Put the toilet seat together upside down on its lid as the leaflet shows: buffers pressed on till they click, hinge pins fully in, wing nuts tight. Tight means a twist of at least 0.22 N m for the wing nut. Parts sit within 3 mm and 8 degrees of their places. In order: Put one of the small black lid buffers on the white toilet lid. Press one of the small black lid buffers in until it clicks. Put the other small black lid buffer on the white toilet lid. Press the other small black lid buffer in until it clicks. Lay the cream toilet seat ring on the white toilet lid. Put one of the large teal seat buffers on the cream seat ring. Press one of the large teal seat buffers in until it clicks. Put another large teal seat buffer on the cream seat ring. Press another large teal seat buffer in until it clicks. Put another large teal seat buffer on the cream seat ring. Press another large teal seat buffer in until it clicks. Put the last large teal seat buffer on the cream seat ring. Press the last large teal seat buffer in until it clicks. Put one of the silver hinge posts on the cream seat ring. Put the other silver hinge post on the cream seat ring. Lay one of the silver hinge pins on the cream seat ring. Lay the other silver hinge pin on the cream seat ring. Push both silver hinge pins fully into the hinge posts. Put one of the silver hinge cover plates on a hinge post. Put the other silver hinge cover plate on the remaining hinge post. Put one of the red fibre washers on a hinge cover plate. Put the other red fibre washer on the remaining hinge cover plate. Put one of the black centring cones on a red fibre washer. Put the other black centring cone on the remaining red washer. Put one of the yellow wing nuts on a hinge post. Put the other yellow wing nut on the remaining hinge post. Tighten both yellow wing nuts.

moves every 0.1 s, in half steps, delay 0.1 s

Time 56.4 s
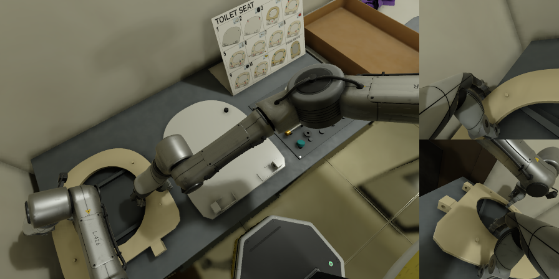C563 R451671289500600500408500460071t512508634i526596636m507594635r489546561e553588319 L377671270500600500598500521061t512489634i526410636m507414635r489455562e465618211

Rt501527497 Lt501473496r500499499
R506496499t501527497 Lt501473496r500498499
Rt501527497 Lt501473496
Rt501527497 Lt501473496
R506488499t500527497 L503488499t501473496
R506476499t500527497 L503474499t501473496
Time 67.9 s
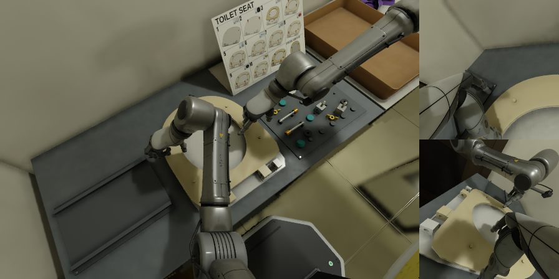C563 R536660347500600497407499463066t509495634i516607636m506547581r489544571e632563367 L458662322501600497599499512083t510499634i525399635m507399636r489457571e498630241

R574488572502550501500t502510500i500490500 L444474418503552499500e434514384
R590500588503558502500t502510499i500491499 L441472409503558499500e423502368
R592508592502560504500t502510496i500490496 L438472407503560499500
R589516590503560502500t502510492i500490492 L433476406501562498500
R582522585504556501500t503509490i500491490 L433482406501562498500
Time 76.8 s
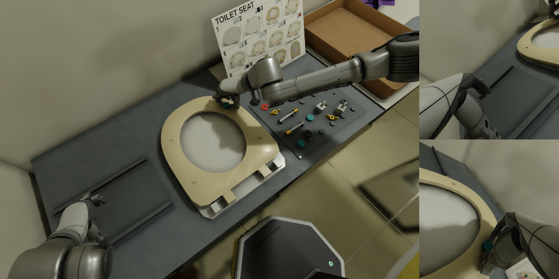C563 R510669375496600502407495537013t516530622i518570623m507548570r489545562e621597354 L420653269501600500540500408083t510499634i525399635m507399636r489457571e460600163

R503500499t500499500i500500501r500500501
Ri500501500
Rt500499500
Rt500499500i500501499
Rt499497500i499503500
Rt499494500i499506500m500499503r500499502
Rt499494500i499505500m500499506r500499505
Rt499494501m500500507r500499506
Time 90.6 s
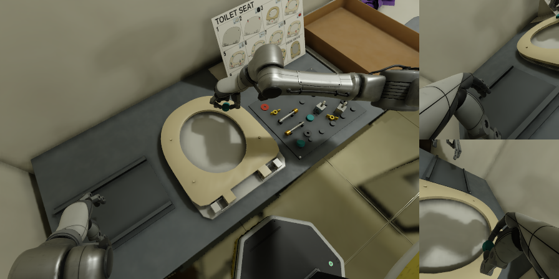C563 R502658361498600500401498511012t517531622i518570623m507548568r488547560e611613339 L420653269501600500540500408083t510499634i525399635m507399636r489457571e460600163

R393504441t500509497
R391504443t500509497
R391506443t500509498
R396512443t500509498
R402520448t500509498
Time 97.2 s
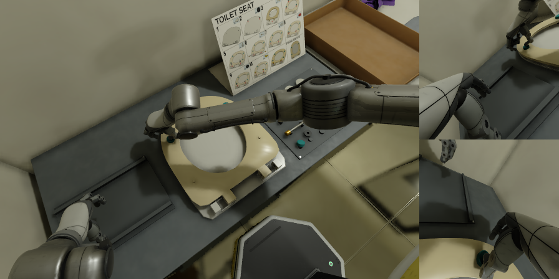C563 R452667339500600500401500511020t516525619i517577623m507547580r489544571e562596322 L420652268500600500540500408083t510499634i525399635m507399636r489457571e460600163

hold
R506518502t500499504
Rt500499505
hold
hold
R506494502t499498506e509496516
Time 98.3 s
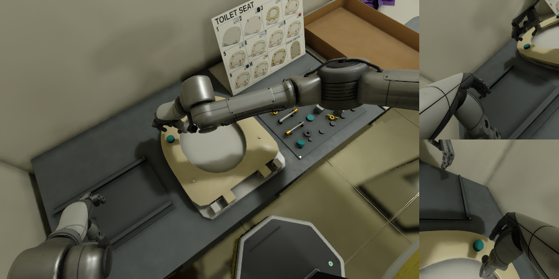C563 R468658342499600501402499518021t515524624i517576623m507547580r489544571e582600338 L420652269501600500540500408083t510499634i525399635m507399636r489457571e460600163

R627490519497514501500
R626494521498516499500e617522531
R626494521498516499500
R629492520498516499500
R631492522499516497500
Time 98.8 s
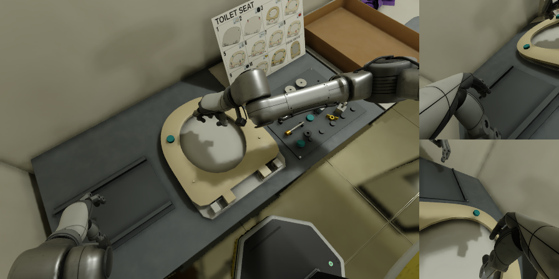C563 R502655348498600501405498533022t515524622i517578623m507547580r489544571e617607345 L420653269501600500540500408083t510499634i525399635m507399636r489457571e460600163

R631494522499516497500
R629500520498516499500
R626506521500516500500e618492491
R629510520500516500500
R631512522500516500500
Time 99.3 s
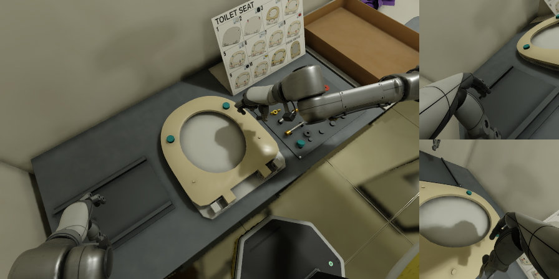C563 R533656353497600501411497545022t515524622i517578623m507547580r489544571e643608344 L420653269501600500540500408083t510499634i525399635m507399636r489457571e460600163

R629514520501516498500
R628514522501516498500
R626514521500516500500
R627514519500514500500e604452462
R625514520500514500500
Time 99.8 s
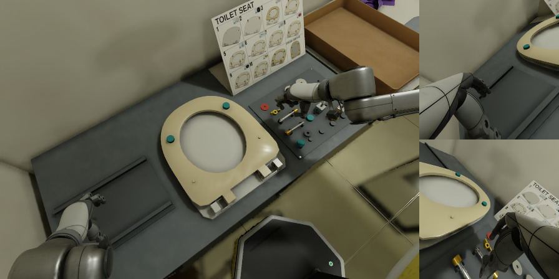C563 R572660359497600502419497559022t515524622i517578623m507547580r489544571e681599332 L420653269501600500540500408083t510499634i525399635m507399636r489457571e460600163

R617514520500514500500
R587516514500512500500
R552518506
R522512503501504498500
R506504502501502498500
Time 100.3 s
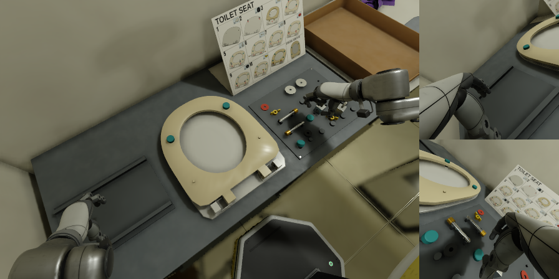C563 R591664362497600502425496566022t515524622i517578623m507547580r489544571e694592323 L420652269501600500540500408083t510499634i525399635m507399636r489457571e460600163

R501500498
hold
hold
hold
hold
hold
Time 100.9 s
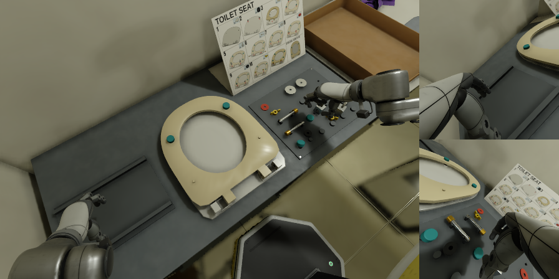C563 R591664362498600502425497566022t515524622i517578623m507547580r489544571e694592323 L420653269501600500540500408083t510499634i525399635m507399636r489457571e460600163

hold
hold
R498500499
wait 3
R502520497500506500500
R502542497500512500500
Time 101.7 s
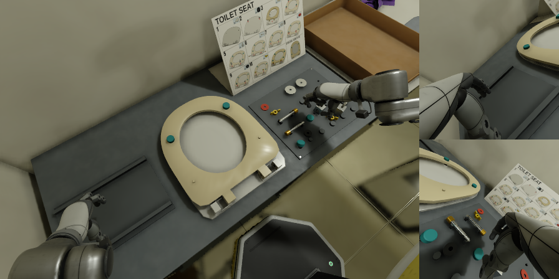C563 R591665363498600502425497566022t515524622i517578623m507547580r489544571e694594322 L420653269501600500540500408083t510499634i525399635m507399636r489457571e460600163

R501550496500512500500
R499546497500508500500
R501536498
R500524500
R501512498
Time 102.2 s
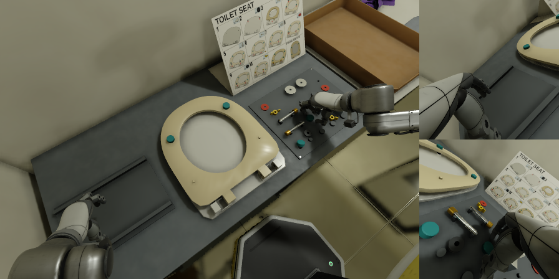C563 R591677362498600502430497572022t515524622i517578623m507547580r489544571e690603317 L420653269501600500540500408083t510499634i525399635m507399636r489457571e460600163

hold
Rt500501500i500498500
R501502498500502500500t500504500i500495500
hold
Rt501504501i501496501
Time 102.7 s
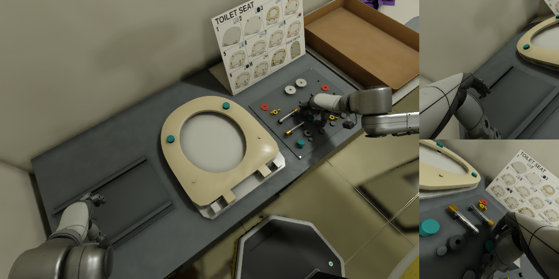C563 R591677362498600502431497572019t516526621i517575623m507547580r489544571e690603317 L420653269501600500540500408083t510499634i525399635m507399636r489457571e460600163

Rt501504501i501496501
R503502499i501496500
Rt501504500i500495500
Rt500501500i500498500
Rt500505499i500495498m500500498r500500499
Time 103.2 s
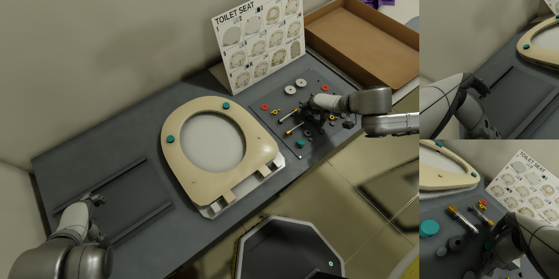C563 R591677362498600502431497572013t516530622i518570624m507547580r489544571e690603317 L420653269501600500540500408083t510499634i525399635m507399636r489457571e460600163

Rt500509498i501492497m500500496r500500497
Rt501510497i502491496
Rt501510498m500500497r500500497
Rt500509498i501491497m500500497r500500497
Rt501509498m500500497r500500497
Rt500509498m500500497r500501497
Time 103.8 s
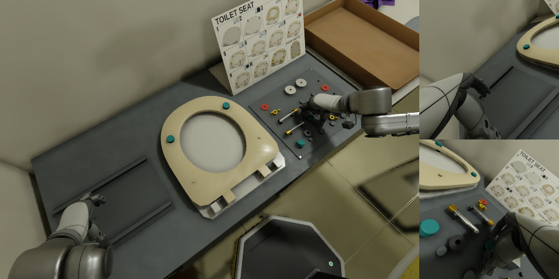C563 R591678362498600502431497572011t517531621i518569623m507547574r489544566e690603317 L420653269501600500540500408083t510499634i525399635m507399636r489457571e460600163

R501498498t500509498m500500497r500501497e500496507
R499480497t500509498m500500497r500501497
R493456495500498500500t500508499i501493498m500500497r500501497
R469436481500492500500t500505499i501496499m500501498
R443428463500488500500t500504499r500501499
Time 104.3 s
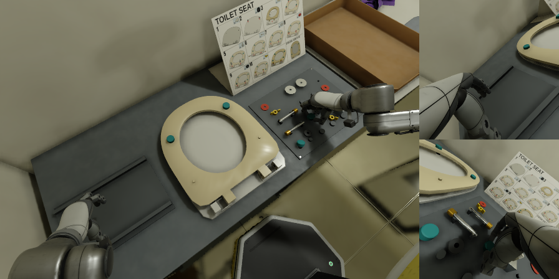C563 R589671361498600502430497571011t516531622i518570623m507547569r489545561e691600320 L420652269501600500540500408083t510499634i525399635m507399636r489457571e460600163

R414442448500482500500i501495498r500501500
R396464439500478500500t500506499i501494498e427534540
R390478434500478500500t500507498i501493497e412542537
R390484434500476500500t500508498i501492497m500501499
R390490434498476499500t500509498i501491497
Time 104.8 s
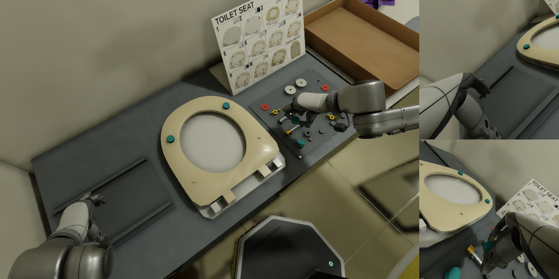C563 R563660346498600502418497558012t516531622i518570623m507548569r489546561e671609330 L420653269501600500540500408083t510499634i525399635m507399636r489457571e460600163

R390496434497476501500t500509498r500500499
R388498433499476502500t500509497
R389496432499478502500t500509497e386528514
R389496432499478502500t500509497
R390498434499476502500t500509498
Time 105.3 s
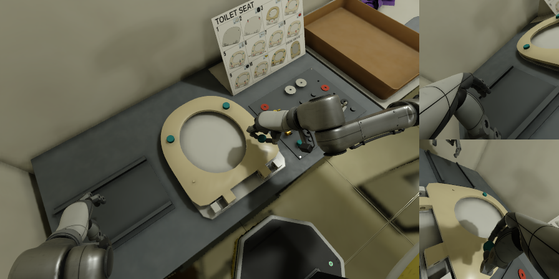C563 R531659328498600501407498538012t517531622i518570623m507549568r489546560e640619334 L420653269501600500540500408083t510499634i525399635m507399636r489457571e460600163

R391498435499476502500t500509498
R391498435499476502500t500509498
R390496434499476502500t500509497e384494493
R390498434499478502500t500509497e384488489
R393508437501478503500t500509497e389486478
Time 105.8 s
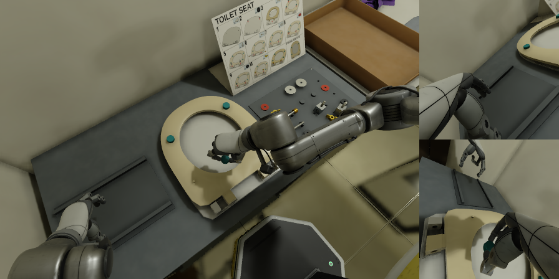C563 R500659310498600500401498516012t517531622i518570623m507549568r489546560e607619332 L420653269501600500540500408083t510499634i525399635m507399636r489457571e460600163

R403518441501480503500t500509498e401488471
R433526459499486502500t500509498
R468530480498492503500t500509497
R490520493t500509497
Rt500509497
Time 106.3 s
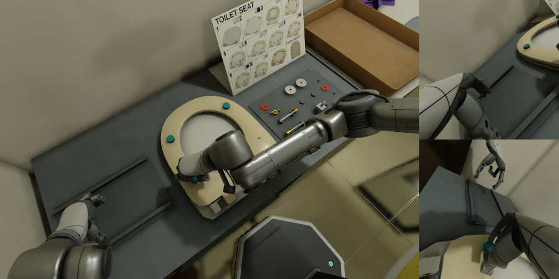C563 R481666298498600500400498502012t517531622i518570624m507549568r489546560e591617326 L420653269501600500540500408083t510499634i525399635m507399636r489457571e460600163

Rt499507498i501492497
Rt499504499i501495498
Rt499503500i501496499m500500501r500500501
Rt499504499m500499502r500500502
Rt499504499
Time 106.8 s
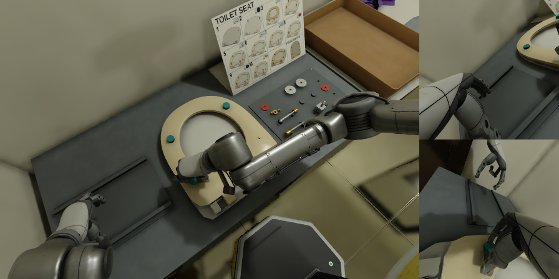C563 R481666298497600499400497502013t516530622i518570624m507549568r489546560e592618326 L420653269501600500540500408083t510499634i525399635m507399636r489457571e460600163

Rt499504499r500499501
Rt499504499m500500501
Rt499504499
Rt499504499
Rt499504499r500500501
Rt499504499
R504498501t499504499
Rt499504499
Rt499504499
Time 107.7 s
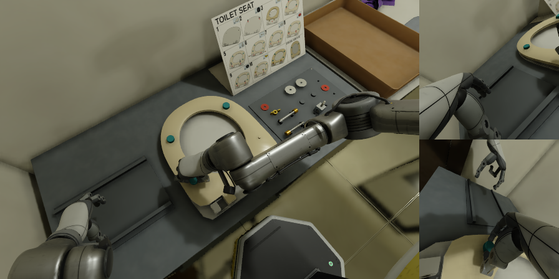C563 R481666299497600499400497502012t516531622i518570624m507548570r489545563e592618326 L420653269501600500540500408083t510499634i525399635m507399636r489457571e460600163

Rt499504499
Rt499504499
R500500500t499504499
R499506502502500501500t499504499
R500510500t499504499
R501508498t499504499
R501504498t499504499
R501502498t499504499
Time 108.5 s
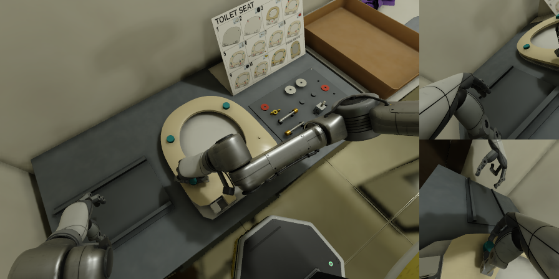C563 R480668299497600500400497502012t516531622i518570624m507548570r489545563e592618325 L420653269501600500540500408083t510499634i525399635m507399636r489457571e460600163

R501500498t499504499
R500498500t499505499
Rt499505499
R503498502t499505499
Rt499505499
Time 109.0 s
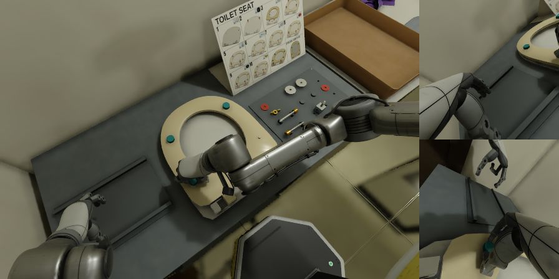C563 R480669299497600500400497502012t516530622i518569624m507548570r489545563e592618325 L420653269501600500540500408083t510499634i525399635m507399636r489457571e460600163

R504498501t499505499
R504500498t499505499
Rt499505499
R501500498t500502499i500498499
Rt500499500i500499500
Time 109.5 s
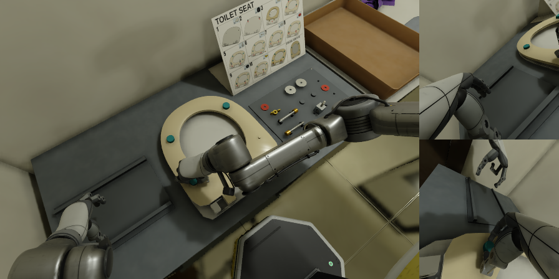C563 R480669299497600500400497502012t516530622i518570624m507548570r489545563e592618325 L420653269501600500540500408083t510499634i525399635m507399636r489457571e460600163

Ri500501500
Rt500499500
Rt500499500i500501500
Rt500499500i500502500
Rt499495500i499505500
Rt499496500i499505500m500499505r500499504
Rm500500506r500499506
Rm500500506r500499506
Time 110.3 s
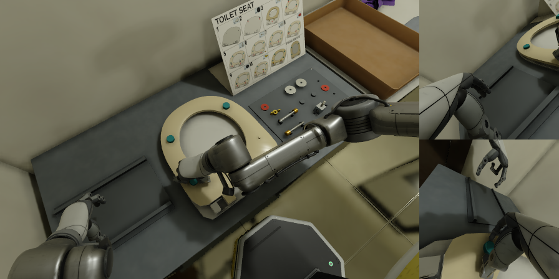C563 R480669299497600500400497502021t515525622i517576624m507547575r489544567e592618325 L420653269501600500540500408083t510499634i525399635m507399636r489457571e460600163

Rm500500505r500499504
hold
Rr500500501
Rm500500501r500500501
hold
R503488499501500498500
R502470501501500496500
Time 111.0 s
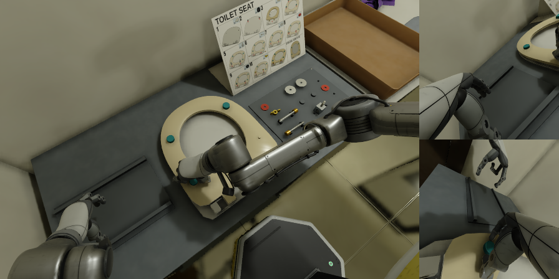C563 R480669299497600500400497502021t515524622i517576624m507547580r489544571e591618325 L420653269501600500540500408083t510499634i525399635m507399636r489457571e460600163

R489468502501500496500
R471484504
R468498505
R483510503
R497514501
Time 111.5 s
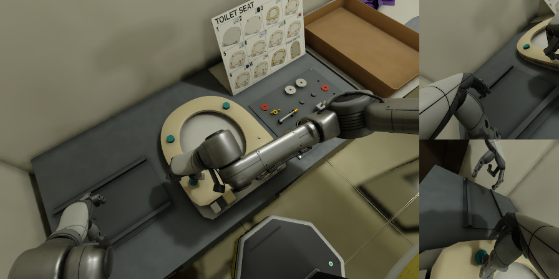C563 R475665300500600500400500502021t515524622i517576624m507547580r489544571e585615325 L420653269501600500540500408083t510499634i525399635m507399636r489457571e460600163

R504514501
R506518499500502500500t500501501
R504522501
R503522499500500500500
R503520499
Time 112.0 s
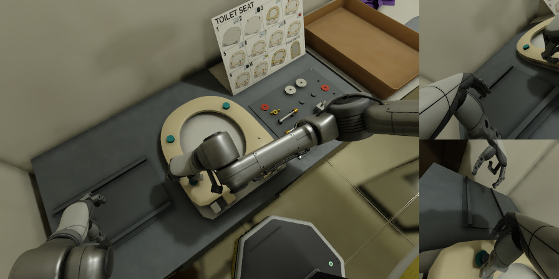C563 R475667300500600500400500502021t516525620i517576624m507547580r489544571e584615324 L420652268500600500540500408083t510499634i525399635m507399636r489457571e460600163

hold
Rt500500504
hold
Rt500500505
hold
R504510501
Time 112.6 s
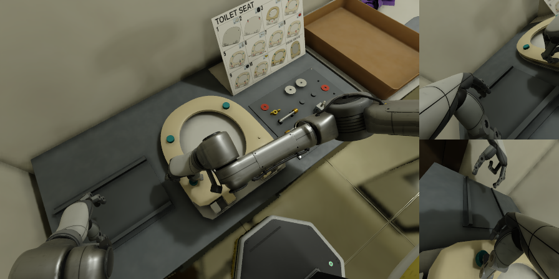C563 R474667300501600500400501502021t516525620i517576624m507547580r489544571e584615324 L420653268501600500540500408083t510499634i525399635m507399636r489457571e460600163

R504494501t499499506
R503482499
R503472499
R506470499t500499499
Rt501500497
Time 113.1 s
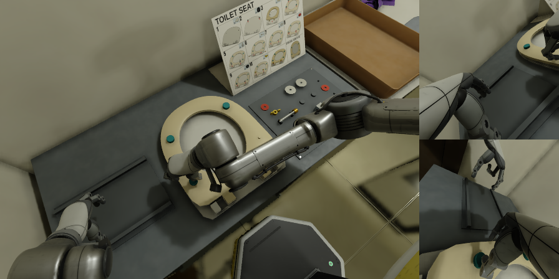C563 R474663300500600500400500502022t515524626i517576624m507547580r489544571e585614325 L419653269501600500540500408083t510499634i525399635m507399636r489457571e460600163

R503494499
Rt500500498
Rt500500499
Re500506490
Re503526463
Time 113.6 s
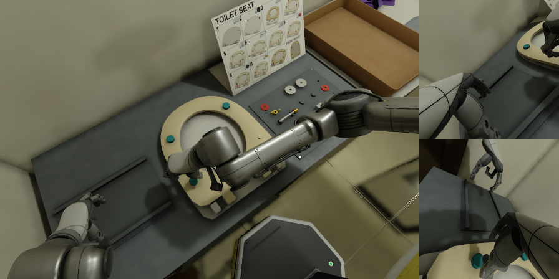C563 R474661300500600500400500502021t515524623i517576624m507547580r489544571e585615325 L420653269501600500540500408083t510499634i525399635m507399636r489457571e460600163

Re505542440
Re502544429
Re499538434
hold
hold
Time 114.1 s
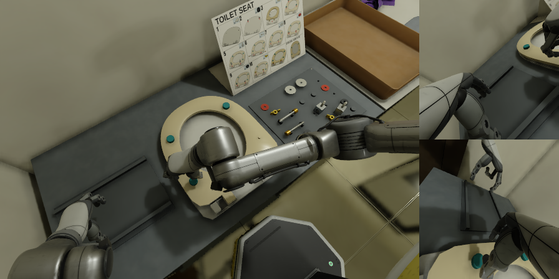C563 R475661300500600500400500502021t515524623i517576624m507547580r489544571e586624310 L420653268501600500540500408083t510499634i525399635m507399636r489457571e460600163

R503498499
hold
hold
R507478500
R520462506497500501500
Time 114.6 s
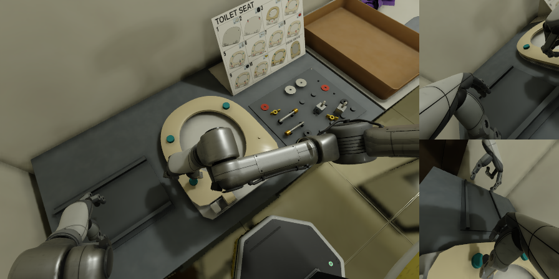C563 R475661300500600500400500502021t515524623i517576624m507547580r489544571e586624311 L420653269501600500540500408083t510499634i525399635m507399636r489457571e460600163

R556470524492502502500e545498540
R594484540487502501500t500499500i500501500e584500565
R613492548484502501500e605500567
R617494549483504500500e610500551
R617494546483504500500
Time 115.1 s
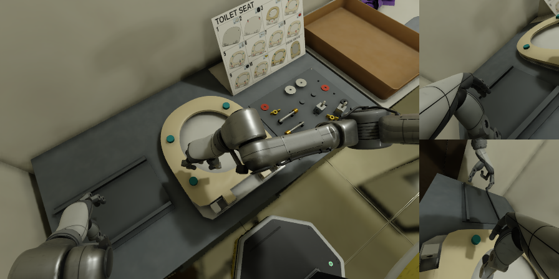C563 R492655307498600492400498504022t515524623i517577624m507547580r489544571e603625322 L420653269501600500540500408083t510499634i525399635m507399636r489457571e460600163

R614494546483502500500
R615494547483502500500
R617496549484502499500
R617504549483502500500
R616512550483502500500
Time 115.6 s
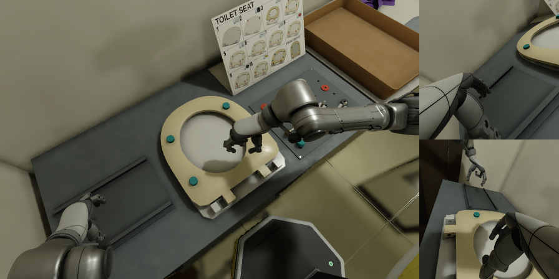C563 R526654320496597476400498507023t515524623i517577624m507547580r489544571e643621330 L420653269501600500540500408083t510499634i525399635m507399636r489457571e460600163

R615516547483502500500
R615516547483504500500
R615518547483504500500
R614518549483502503500e593442498
R613518548484502501500e583442496
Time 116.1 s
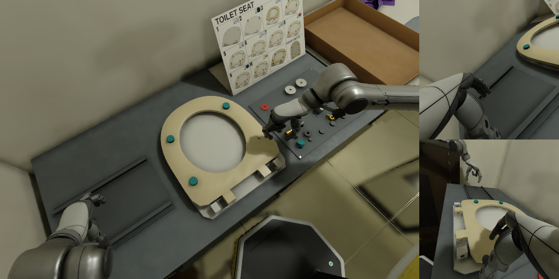C563 R557658333494592462401497510023t515524623i517577624m507547580r489544571e674607330 L420653269501600500540500408083t510499634i525399635m507399636r489457571e460600163

R604518542484502501500e566446496
R575520529487502501500
R544518518
R519512508
hold
